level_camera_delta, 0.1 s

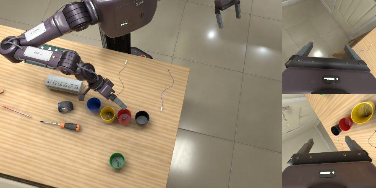R -76 1227 442, 61 70 -36, -46 69 56, 110. L 454 1201 857, 30 74 -60, -81 -12 -57, 110. Base. Camera 2236, 2 93 37, 100 -2 0

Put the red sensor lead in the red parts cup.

R502500499501500500500 L501500500 B500500500
